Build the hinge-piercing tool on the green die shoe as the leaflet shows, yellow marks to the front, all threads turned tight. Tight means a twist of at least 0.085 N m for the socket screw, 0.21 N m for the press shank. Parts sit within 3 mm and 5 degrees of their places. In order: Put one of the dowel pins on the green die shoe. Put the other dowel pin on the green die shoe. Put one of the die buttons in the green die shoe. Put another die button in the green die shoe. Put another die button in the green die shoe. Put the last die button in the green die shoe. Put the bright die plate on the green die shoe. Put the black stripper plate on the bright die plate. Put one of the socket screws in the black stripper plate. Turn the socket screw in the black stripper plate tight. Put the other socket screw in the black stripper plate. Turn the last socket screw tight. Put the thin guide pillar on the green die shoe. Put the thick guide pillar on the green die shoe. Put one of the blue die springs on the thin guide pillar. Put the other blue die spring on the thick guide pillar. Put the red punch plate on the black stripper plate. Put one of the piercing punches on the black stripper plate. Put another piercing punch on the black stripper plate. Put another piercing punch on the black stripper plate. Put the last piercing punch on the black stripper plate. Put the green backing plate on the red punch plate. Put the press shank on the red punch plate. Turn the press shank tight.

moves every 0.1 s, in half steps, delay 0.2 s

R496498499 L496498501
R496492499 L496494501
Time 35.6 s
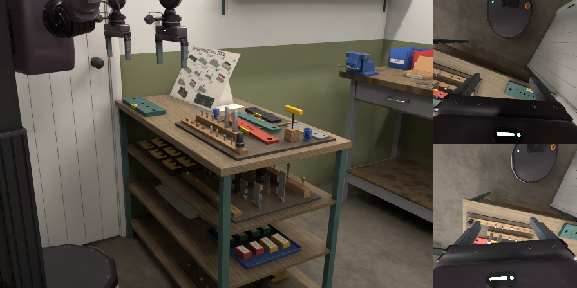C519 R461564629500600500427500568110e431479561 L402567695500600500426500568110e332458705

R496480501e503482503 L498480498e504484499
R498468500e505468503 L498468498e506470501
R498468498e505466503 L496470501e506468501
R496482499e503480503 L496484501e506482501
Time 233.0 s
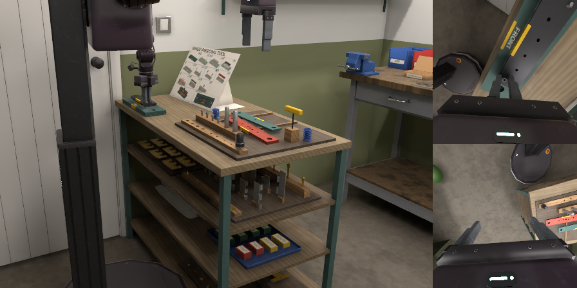C519 R523537540500600500466500594110e465455494 L420626754500600500539500592015e383496728

L500498498500382500500
L500498498500382500500
L498498498500384500500
L497500497500384500500
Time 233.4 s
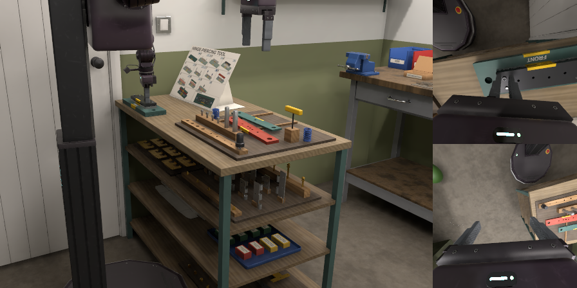C519 R523537540500600500466500594110e465455494 L420626754500600500453500588015e383496728

L497500497500382500500e494506499
L500498498500392500485
L500496500500434500500
L498498498500476500500
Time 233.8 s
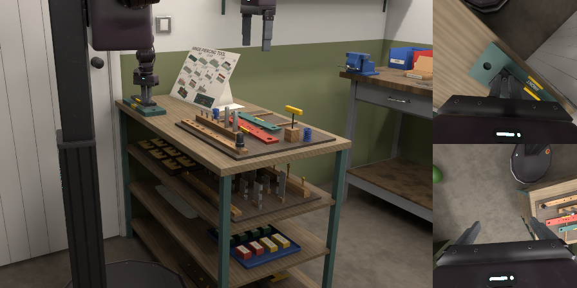C519 R523538540500600500466500594110e465455494 L420627754500600500402500519015e382497727

hold
hold
hold
hold
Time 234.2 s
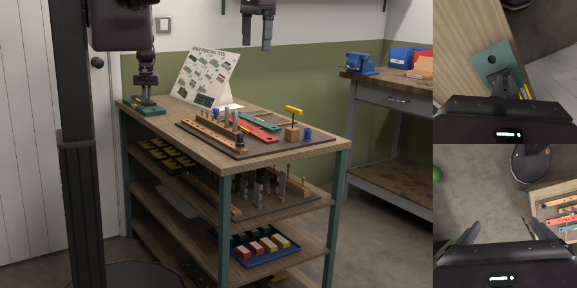C519 R523537540500600500466500594110e465455494 L420626754500600500400500499009e382497727

hold
L500498498500550498500
L500498498500600500500
L500498498500616500500
L500498498500616500500
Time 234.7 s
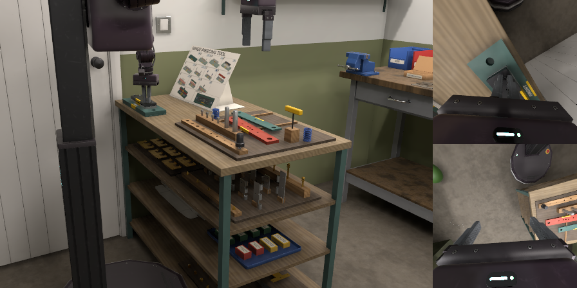C519 R523537540500600500466500594110e465455494 L420626754500600500407500536009e382497727

L498500498500616500500
L498500498502616500500
L498500498502616500500
L498500498500618500500
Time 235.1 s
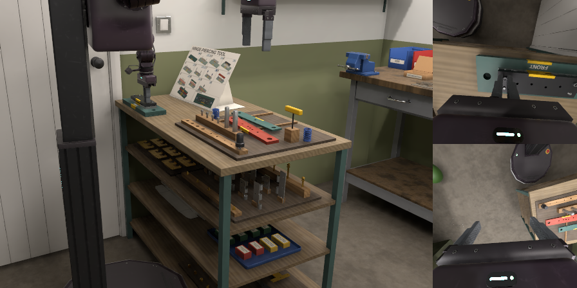C519 R523538540500600500466500594110e465455494 L420626753500600500470500595009e383497728

L498500498500618500500
L496500501500616500500
L496500501502616500500
L498500500502616500500
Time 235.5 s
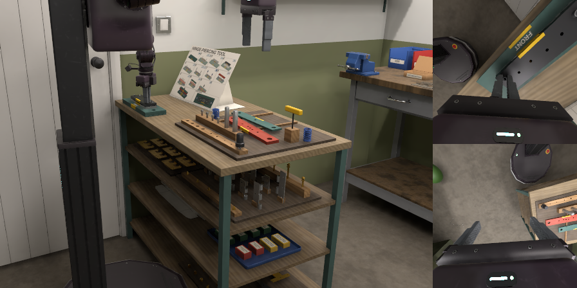C519 R523538540500600500466500594110e465455494 L420626753500600499556500583009e383496728

L498500502502618500500
L498500502502618500500e496504501
L498500502502618500500
L498500502502616500500
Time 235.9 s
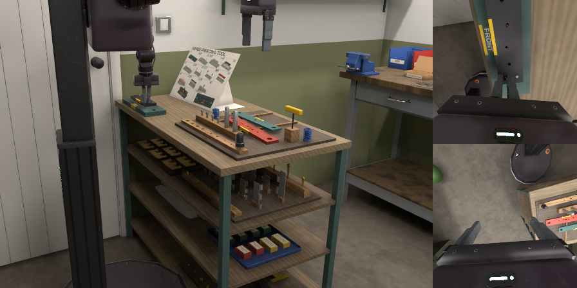C519 R523537540500600500466500594110e465455494 L420626753500600500600500508009e383496728

L498500502502616500500
L500500502502616500500
L500500502502618500500
L500500502500618500500
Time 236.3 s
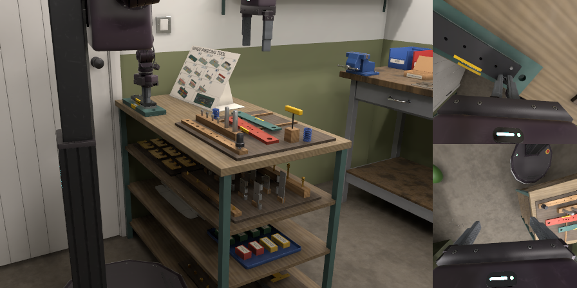C519 R523538540500600500466500594110e465455494 L420626753500600500569500428009e383496728

L502500502500618500500
L502500500500618498500
L502500500500616498500
L502500500500608498510
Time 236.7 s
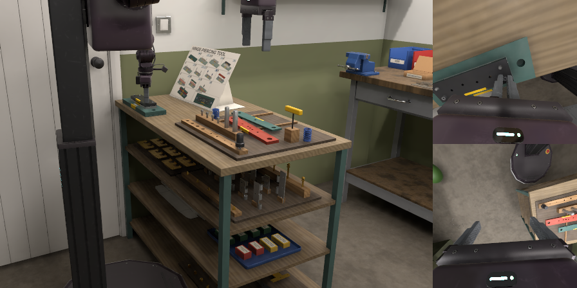C519 R523538540500600500466500594110e465455494 L419627753500600500486500401009e384496728

L502500500500568500506
L502500500502524500500
hold
hold
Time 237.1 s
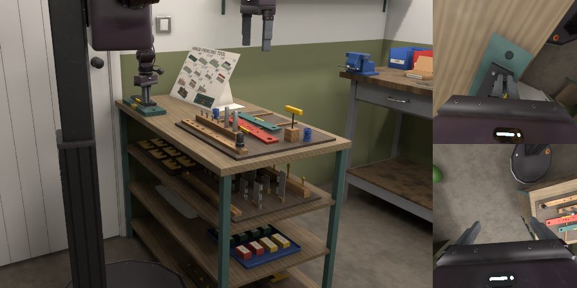C519 R523538540500600500466500594110e465455494 L420627754499600500438500421009e384496728

hold
hold
hold
hold
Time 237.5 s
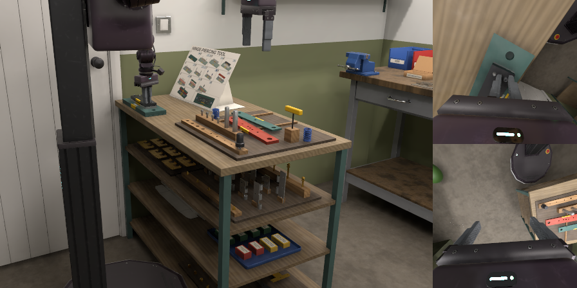C519 R523537540500600500466500594110e465455494 L420627754500600501439500421015e384496728

L497498497
L497498497500474500500
L500498498500426500500
L500498498500394498500
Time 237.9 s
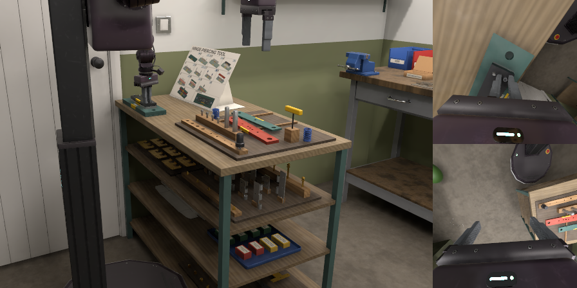C519 R523537540500600500466500594110e465455494 L420627754500600500445500416015e384496728

L498498498500384498500
L498498498500382500500
L500498498500382500500
L500498498500382500500e494508499
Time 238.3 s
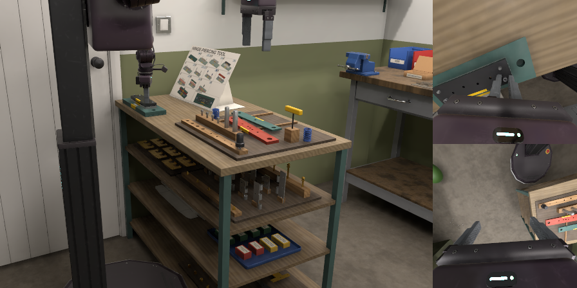C519 R523537540500600500466500594110e465455494 L420627754500600500527500404015e384496728

L500498498500384500500
L502498498500384500500
L497498497500384500500
L498498498500382500500
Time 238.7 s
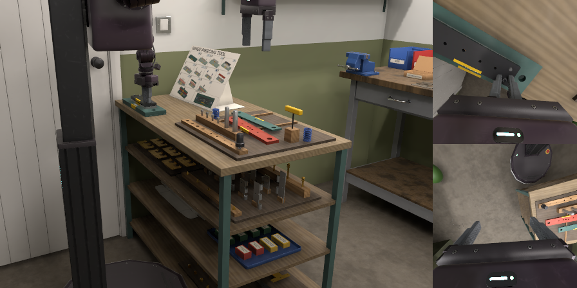C519 R523537540500600500466500594110e465455494 L420627754500600500592500461015e383496728

L498498498500382500500
L500498498500384500500
L500498498500384500500
L498498498500382500500
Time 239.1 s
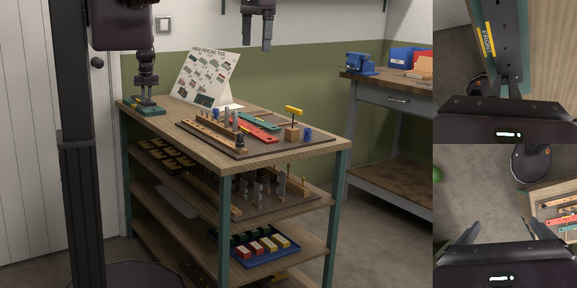C519 R523537540500600500466500594110e465455494 L420626754500600500588500547015e383496728

L498498498500382500500
L500498498500384500500
L500498498500384500500
L500498498500382500500
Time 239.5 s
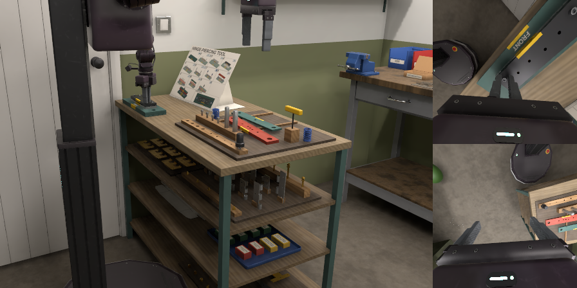C519 R523537540500600500466500594110e465455494 L420626754500600500518500598015e383497728

L500498498500382500500
L500498498500384500500
L498498498500384500500
L498498498500382500500
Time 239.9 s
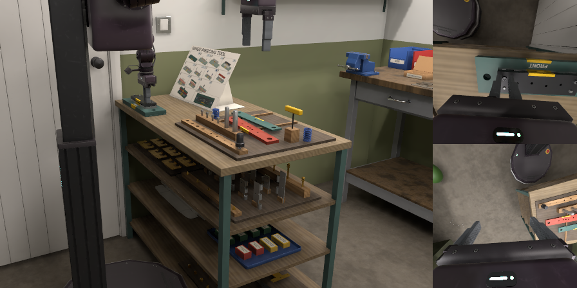C519 R523537540500600500466500594110e465455494 L420626754500600500435500576015e383497728

L498498498500382500500
L500498498500410498486
L499498496500458498500
L499498496500490500500
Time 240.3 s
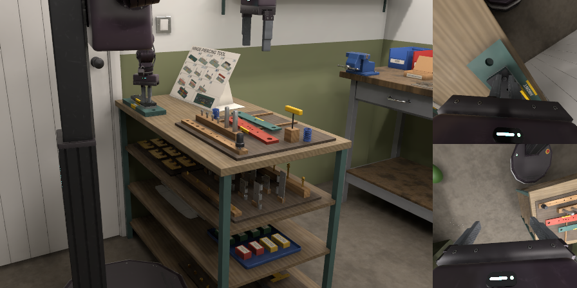C519 R523537540500600500466500594110e465455494 L420626754500600500400500504015e382497728

L500498498
hold
hold
hold
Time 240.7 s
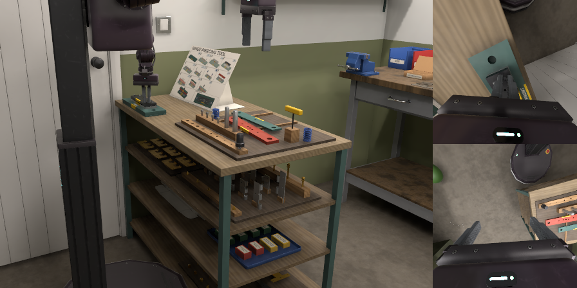C519 R523537540500600500466500594110e465455494 L420626754500600500400500500009e382497728

hold
hold
hold
L500500498502546500500
L500500498502592500500
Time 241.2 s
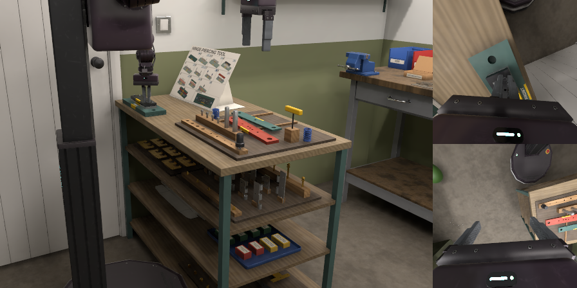C519 R523537540500600500466500594110e465455494 L420626754500600500400500500008e382497728

L500500498500606500500
L500500498500606500500
L500500498500606500500
L498500498500608500500
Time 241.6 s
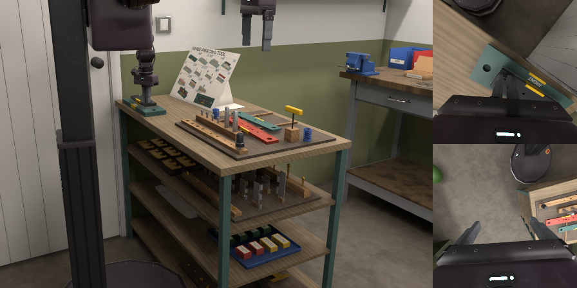C519 R523538540500600500466500594110e465455494 L420626754500600500427500568008e383496728

L498500498500608500500
L498500500500608500500
L498500500500608500500
L498500500502608500500
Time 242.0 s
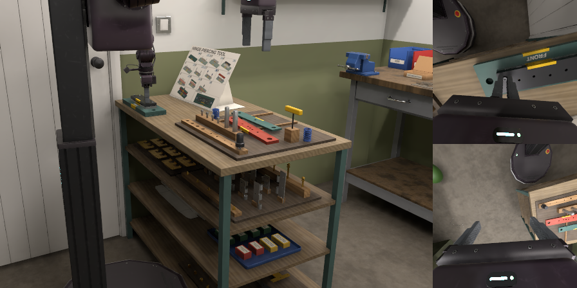C519 R523538540500600500466500594110e465455494 L420626753500600500500500600008e383496728

L498500500502606500500
L498500500502606500500
L498500500500608500500
L498500500500608500500
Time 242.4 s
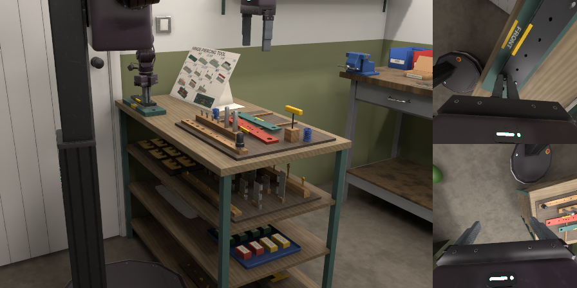C519 R523538540500600500466500594110e465455494 L420626753500600500573500568008e384496728

L498500500502606500500
L498500500502608500500
L500500502502608500500
L500500502500606500500
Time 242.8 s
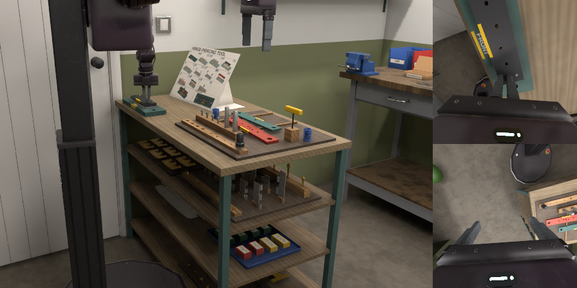C519 R523538540500600500466500594110e465455494 L420626753500600500600500492008e384495728

L500500502500608500500
L500500500502608498500
L500500500502608498500e496504499
L500500500500608500500
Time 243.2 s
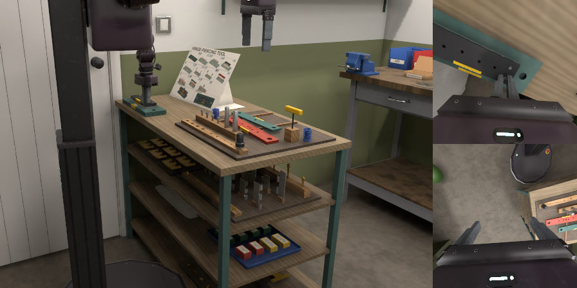C519 R523538540500600500466500594110e465455494 L420626753500600500562500422008e385495728

L500500500500608500500
L500500500500600500500
L498500500500562500500
L498500500500522500500
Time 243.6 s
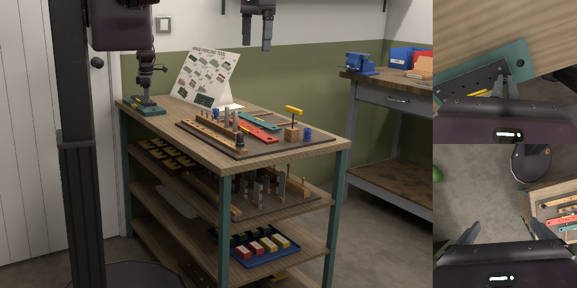C519 R523538540500600500466500594110e465455494 L420626753500600500487500401009e384495728

hold
hold
L498500500502548500500
L498500500502588500500
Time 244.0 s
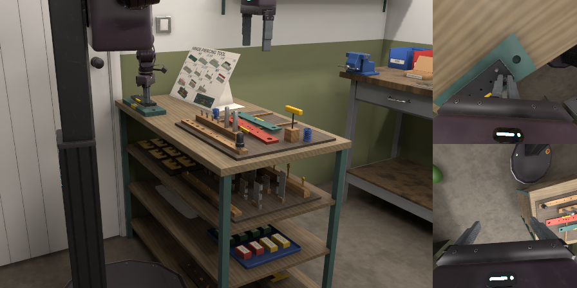C519 R523538540500600500466500594110e465455494 L420626753500600500477500403009e384495728

L498500500500564500500
hold
hold
hold
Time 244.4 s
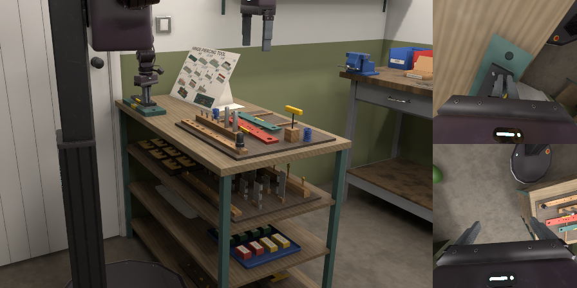C519 R523538540500600500466500594110e465455494 L420626753500600500439500421008e385495728

L498500500500500500512
hold
hold
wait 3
L499488496
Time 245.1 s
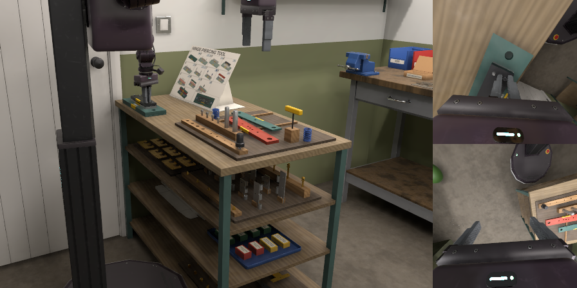C519 R523538540500600500466500594110e465455494 L420626754500600500439500421020e385495728

L501468494
L513456485502496500512
L531454464500488500500
L553462443500478500500
